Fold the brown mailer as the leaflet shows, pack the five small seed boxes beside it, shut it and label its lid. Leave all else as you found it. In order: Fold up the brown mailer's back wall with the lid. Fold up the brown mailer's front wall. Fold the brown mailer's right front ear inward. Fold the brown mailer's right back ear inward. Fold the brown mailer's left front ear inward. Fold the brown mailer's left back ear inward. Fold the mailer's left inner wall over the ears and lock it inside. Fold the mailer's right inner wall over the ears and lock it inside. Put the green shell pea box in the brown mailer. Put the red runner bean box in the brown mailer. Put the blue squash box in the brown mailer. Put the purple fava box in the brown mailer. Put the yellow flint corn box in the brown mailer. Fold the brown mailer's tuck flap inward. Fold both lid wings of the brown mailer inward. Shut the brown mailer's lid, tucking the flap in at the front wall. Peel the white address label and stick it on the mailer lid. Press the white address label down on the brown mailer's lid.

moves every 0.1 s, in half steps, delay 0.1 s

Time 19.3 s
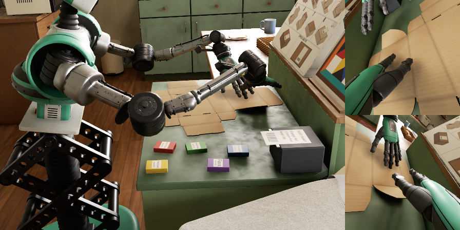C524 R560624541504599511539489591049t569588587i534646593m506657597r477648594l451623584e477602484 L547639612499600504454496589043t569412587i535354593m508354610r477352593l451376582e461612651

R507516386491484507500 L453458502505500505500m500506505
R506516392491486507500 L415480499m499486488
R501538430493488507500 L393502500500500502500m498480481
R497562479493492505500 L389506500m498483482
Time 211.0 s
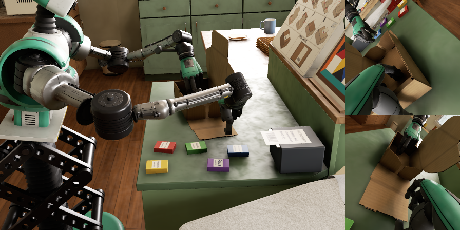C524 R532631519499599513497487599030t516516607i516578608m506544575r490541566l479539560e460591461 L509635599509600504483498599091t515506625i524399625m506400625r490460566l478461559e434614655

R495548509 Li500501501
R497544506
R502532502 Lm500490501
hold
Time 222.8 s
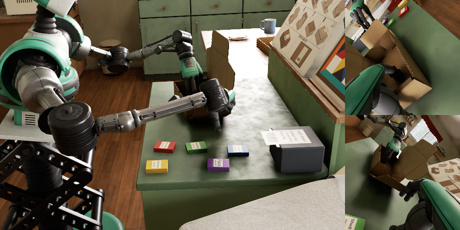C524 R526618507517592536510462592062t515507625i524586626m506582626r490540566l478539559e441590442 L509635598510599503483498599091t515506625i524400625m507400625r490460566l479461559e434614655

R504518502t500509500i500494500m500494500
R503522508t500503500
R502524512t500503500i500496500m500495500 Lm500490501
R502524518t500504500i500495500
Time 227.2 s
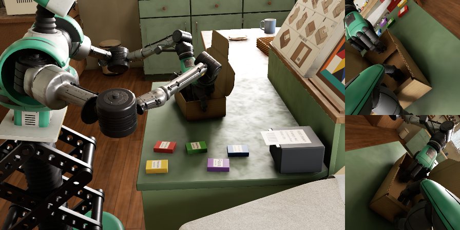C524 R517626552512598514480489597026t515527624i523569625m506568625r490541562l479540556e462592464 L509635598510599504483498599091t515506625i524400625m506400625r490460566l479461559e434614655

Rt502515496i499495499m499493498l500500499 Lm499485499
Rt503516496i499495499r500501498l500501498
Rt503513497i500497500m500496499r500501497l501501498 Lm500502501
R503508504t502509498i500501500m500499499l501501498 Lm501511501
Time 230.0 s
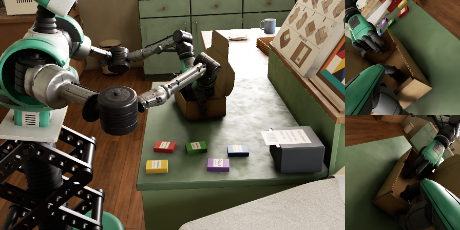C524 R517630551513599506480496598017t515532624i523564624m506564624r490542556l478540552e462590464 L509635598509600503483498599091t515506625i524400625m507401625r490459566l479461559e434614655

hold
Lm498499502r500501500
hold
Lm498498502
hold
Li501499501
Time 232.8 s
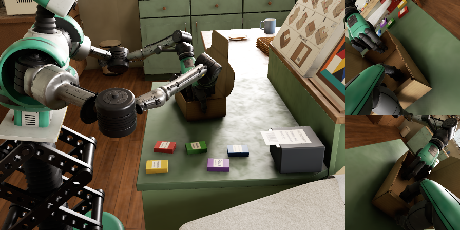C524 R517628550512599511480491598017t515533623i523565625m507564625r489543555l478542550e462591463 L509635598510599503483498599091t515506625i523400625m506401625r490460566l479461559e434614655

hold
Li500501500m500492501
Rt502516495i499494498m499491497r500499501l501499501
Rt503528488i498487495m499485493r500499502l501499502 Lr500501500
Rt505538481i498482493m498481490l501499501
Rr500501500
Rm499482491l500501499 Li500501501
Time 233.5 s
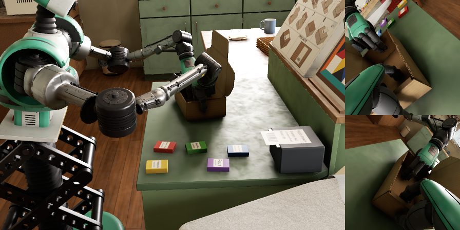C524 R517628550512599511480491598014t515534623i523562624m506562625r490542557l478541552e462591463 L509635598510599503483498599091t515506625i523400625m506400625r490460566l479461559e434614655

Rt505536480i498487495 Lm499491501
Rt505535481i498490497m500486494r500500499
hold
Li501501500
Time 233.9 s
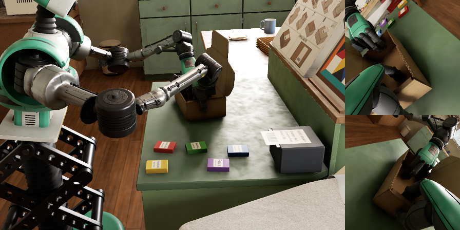C524 R518628550512599511480492598004t515538622i523557623m505557623r490543556l478542551e461591463 L509635598509600503483498599091t515506625i523400626m506401625r490460566l479461559e434614655

Rt505536480
R501502506496500499500 Lm499490501
R501504506492502499500
R503508506492502499500 Li501500500
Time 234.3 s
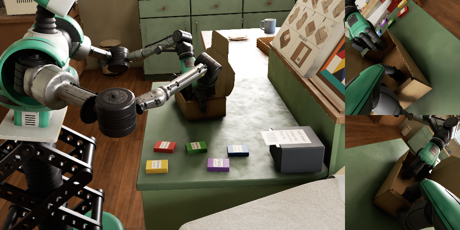C524 R517628550513599509480493598004t514538623i522556624m503557623r490543556l478542551e462591463 L509635598509600503483498599091t515506625i523400626m506401625r490460566l479461559e434614655

R503510504492500499500
hold
hold
R503508504
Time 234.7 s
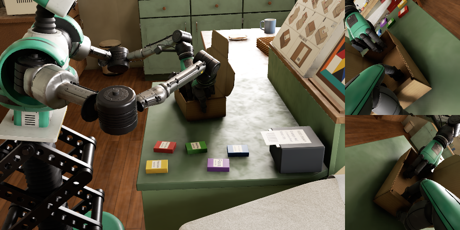C524 R517628550514599505480498598004t514538623i522556624m503557623r490543556l478542551e462590464 L509635598510599504483498599091t515506625i524400625m506400625r490460566l479461559e434614655

R503510504t504529485i499493497m502489494 Lm500489500
R503514504t502522490i500497499m503492496
R503518504t502517493i500499500m502495498
R501522504t501514495i500501500m501497499
R501524504t500512496i500502500m500498499
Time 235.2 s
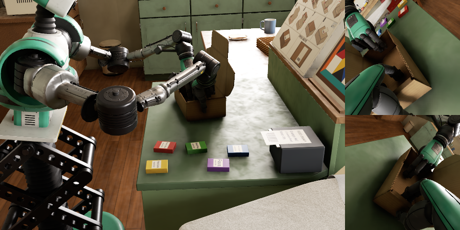C524 R518628550515599505481497598005t515537623i523557624m506557623r490543556l478542551e462590464 L509635598510599504483498599091t515506625i524400625m506400625r490460566l479461559e434614655

R501526504t500510497m500499500 Li500501500
R501528504t501509498i500501501
R502528502t501508497m501500500
R502530502t501508498
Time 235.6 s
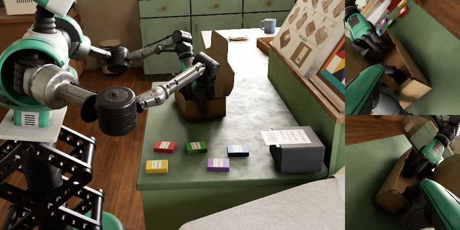C524 R517629550515599506481497598007t513536623i523559624m506557624r490543555l478542551e462591464 L509635598510599504483498599091t515506625i524399625m506400625r490460566l479461559e434614655

Rt502507498i500500499 Li501502500m500489500
Rm499499500
Rt502507498
hold
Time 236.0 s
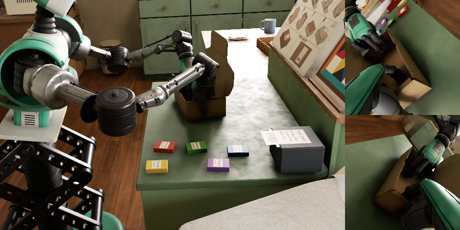C524 R517630550516599506481497598008t514535623i523559624m506557624r490543554l478542551e462591464 L509635598510599504483498598091t515506625i524400625m506400625r490460566l479461559e434614655

Li500502501
hold
R502528500497500506500t502511497i500498500m500498499r500499502l501499501
R502528500495500505500t504524491i499492498m500492496r500499503
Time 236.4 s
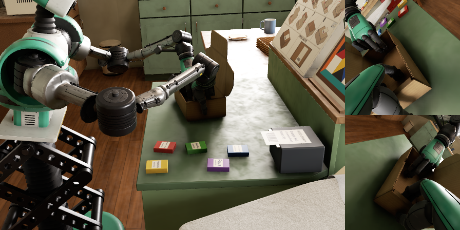C524 R517630550516599506481497598008t514535623i523559624m506557624r490543554l478542551e462591464 L509635598509599504483498598091t515506625i524400625m506400625r490460566l479461559e434614655

R502528502493502505500t506536481i498486494m499486492 Lm500489500r500500501
R502528502492502503500t506536480i498487494r500500502
R502530502492500503500t506537480i498487494m500485492
R502530502491500505500r500500501l500501500
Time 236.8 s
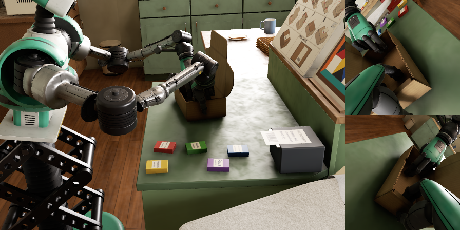C524 R517630550517599502482501598004t514537623i522556623m504556623r490543555l478541551e462590464 L509635598509599504483498598091t515506625i524400625m506400625r490459566l479461559e434614655

R502530502491500505500 Li500503501
R502530502493500505500m496486493 Lm501488500
R502528502495500505500
Lr501501500
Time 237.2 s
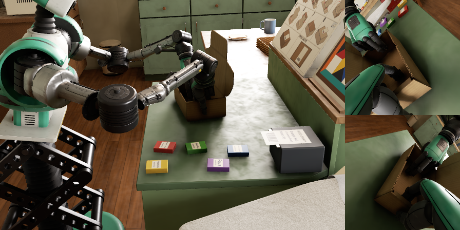C524 R518630550517599499482504598003t514537623i522555623m507556623r490543555l478542551e463589465 L509635598509599504483498598091t515506625i524400625m506400625r490459566l479461559e434614655

hold
Rt507536481i499488495
R502522502t507534482i499489495m500487493 Lr500501500
R502516502t504525489i500492497m500491496
R504510502t501508498i500498499m499497499
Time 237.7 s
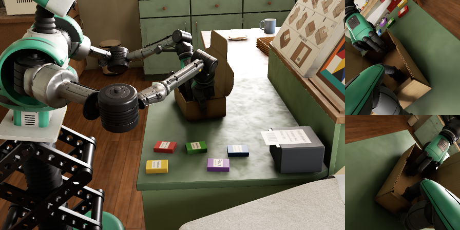C524 R517630550516599498482505598004t513537623i521555623m507556623r490543555l478542551e463589466 L509635598509599504483498598091t515506625i524400626m506400625r491460566l479461559e434614655

R502504502t500499500i499500500m499500500 Li500503500m501488500
R502498500i499501500m499501500r500500499
R504492501t500502499m500500499r500500499
R504488501t500502499i500501500m500501500 Lm501488500r499501501
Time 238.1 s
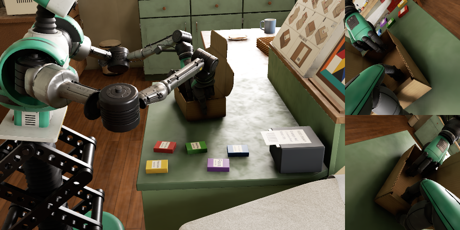C524 R517629550515599498482505598008t513534624i521556623m506557623r490543555l478542551e464589466 L509635598510599504483498599091t515506625i524400625m506400625r491460566l479461559e434614655

R502488502t500498499i500504500m500504500 L500526502
R502488500t501492500i501510501m500510501r500499504l500499501e502486500 L500502502i499503501
R504484501t502494500i501508501m500506501r500499503l501497503 L500472502
R502472498502498500500t502492501i502510502m500507502r500498507l501499503 L502446500i500500501r500501500
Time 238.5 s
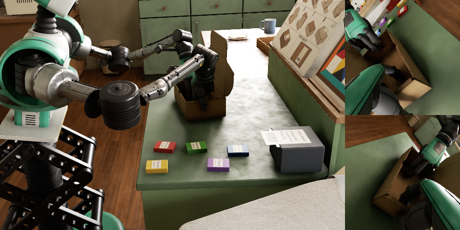C524 R517626550515599498482505598020t514529623i522564624m506564624r490542557l478541552e464587466 L509634598508600506483496598094t515506625i524402626m507391626r490460567l478461560e434614655

R494456497504500501500t501496501m500505501r500499504l501499505 L500428500i500498500m499506500r500500499
R489444493506508503500t500496501i501506501m501506501 L496428501m499510500
R490442485507516505500r500500502l500499504 L493432507502494500500t500498500i500501499m499506500r500499499
R491454475507526505500t500496500i500503500m500505500 L486444518500482500500m500505500
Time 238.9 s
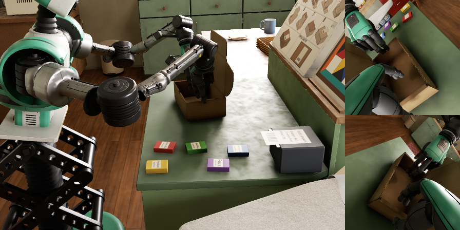C524 R516616549514599500485502599034t515523625i523572625m506570625r490541562l478540557e463585465 L509620599507599508483494598092t515506625i523401626m506396625r490460566l478461559e439608654

R492472469505532507500t500498500i500501500m500503500r500500502 L476458531498472502500t500497500i500503500m500505500
R492484467503536506500t500495500i500503500m500504500r500500502l501500501 L469474538496466501500m500505500e462496544
R492490469501536506500t500497500i500502500m500502500r500500502 L469482540496464501500t500497500i500504500m500505500
R492494469501536508500t500495500i500504500m500504500 L469486540496462501500m500505500
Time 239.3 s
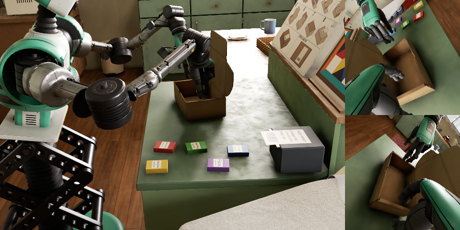C524 R515610543510599501509498600041t515519625i523575625m506575625r490541565l479539559e459582457 L504611605505600507463495593084t515503625i523404626m506402625r490460566l478461559e435606660

R492494467501536508500t500498500i500502500m500502500e472486468 L469488538496462501500t500492501i500503500m500504500r500500499l500500499
R492494465501536506500t500495500i500505500m500505500 L469488538496464501500t500500499r501500500l501500500
R492492465501536506500t501498500i500502500m500502500 L469488538496464501500t500499499i500504500m500505500
R492494467501536506500t501495500i500505500m500505500 L469488540496464501500t500499499r500500501l500500501
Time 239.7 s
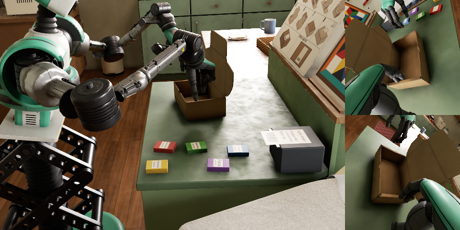C524 R513609536505600500535498594050t514514625i523579625m506579625r490541566l479539560e453580450 L497608613503600505439498580076t515498625i523408626m506407625r490460566l479461559e425605668

R492494467501536506500t500498500i500502500m500502500 L469486540496464501500t500496500i500504500m500505500
R492494467501536506500t500495500i500505500m500505500 L469486538496464501500t500493500r499500500
R494494469499532506500 L469488538496462501500t500482500i500508500m500508499r500500497l501500498
R496496481499520504500 L469488540496462501500t499497500i500503500m500503500r500500499l501500500
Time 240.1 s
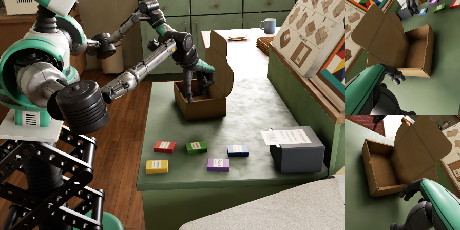C524 R511607529501600500558499581059t515510625i523584625m506584625r490541566l479539560e447579445 L490606622502600503420500561065t516493624i523413626m506413625r490460566l478461560e415603675

L469488540498464502500t500490500i500506500m500507500r500500499l500500499
L469488540498464502500t500504500i501500500m500501501r500500501l500500501
L471488537496468501500r500500501
L481492522498480502500i500499500m500498500
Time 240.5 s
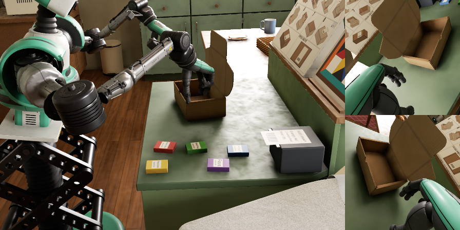C524 R511607527500600500563500578062t515509625i523585625m506585625r490541566l479539560e445578444 L484603630501600500407501537053t515486625i524418626m506418626r490460565l479461559e403598681

hold
hold
hold
hold
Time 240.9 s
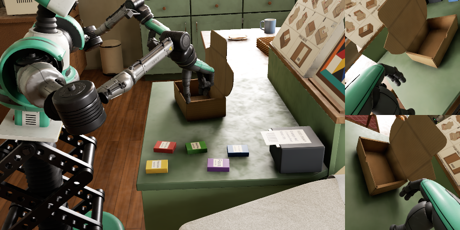C524 R511607527500600500563500578062t515509625i523585625m506585625r490541566l479539560e445578444 L482602632500600500405500532057t515489625i524417626m506417625r490460566l479461560e399596682

R498498500
R494498499
hold
hold
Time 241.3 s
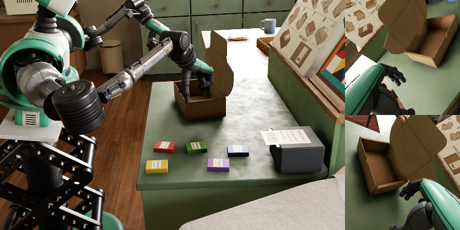C524 R510607527500600500563500578062t515509625i523585625m506585625r490541566l479539560e445578444 L482602632500600500405500532057t515489625i524417626m506417625r490460566l479461560e399596682

hold
R498504482500514500500t500498500i500502500m500502500
R499506462500528500500t500497500m500503500
R496508451500536500500t500496500i500504500m500504500
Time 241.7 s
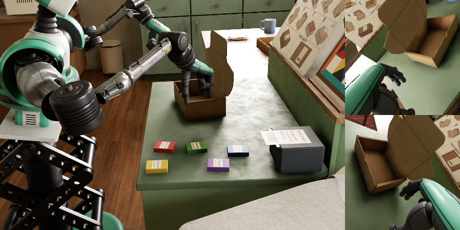C524 R510607525500600500568500574064t515508625i523586625m506587625r490541566l479539560e444578443 L482602632500600500405500532057t515489625i524417626m506417625r490460566l479461560e399596682

R496508451500536500500
R498514453500534500500t500496500i500504500m500503500
R498518455500534500500m500503500
R498522455498534502500t500496500i500503500m500503500
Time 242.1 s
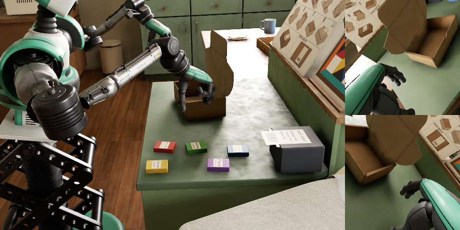C524 R510610515500600500584499554073t515503625i523591625m506591625r490541566l479539560e436578438 L482602632500600500405500532057t515489625i524417626m506417625r490460566l479461560e399596682

R498526453498536502500t500497500i500503500m500503500
R498532453500536500500t500497500i500503500m500503500
R498536453500534500500t500497500i500503500m500503500
R496540453500534500500t500497500i500503500m500503500
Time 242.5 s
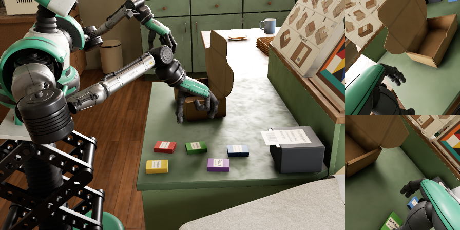C524 R509616505500600500595500531080t515499625i524595625m507594625r490541566l479539560e430579435 L482602632500600500405500532057t515489625i524417626m506417625r490460566l479461560e399596682

R495538457498532500500
R498524471498520500500
Rm500501500
hold
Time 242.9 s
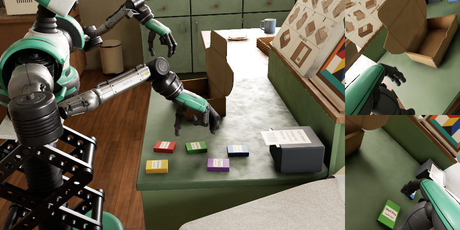C524 R509622498500600500599500513085t515497625i524597625m507597625r490541566l479539560e425579433 L482602632500600500405500532057t515489625i524417626m506417625r490460566l479461560e399596682

R500500502500500500500
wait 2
R500520502t500502500i500498500m500498500
R502538502500502502500t500503500
R502546502t500501500
